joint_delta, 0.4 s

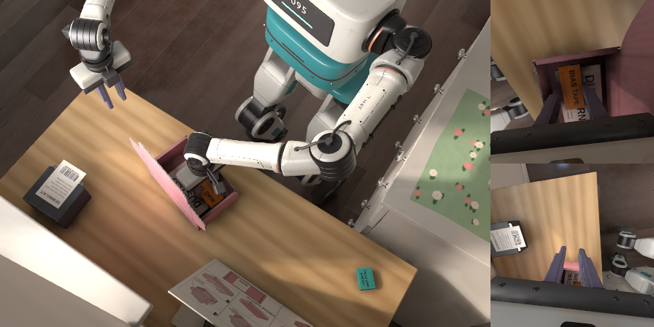R joints 99 29 -90 69 -84 97 -47, 566 -199 218, 0 -1 -100, -100 5 0, 28. L joints 91 15 -111 75 -84 70 -34, 518 74 32, 0 0 -100, 100 -4 0, 44. Torso joints 329. Base. Camera 786 477 1338, -28 -27 -92, -73 68 2

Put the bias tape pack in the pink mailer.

L500500500498501501498511 B500500500
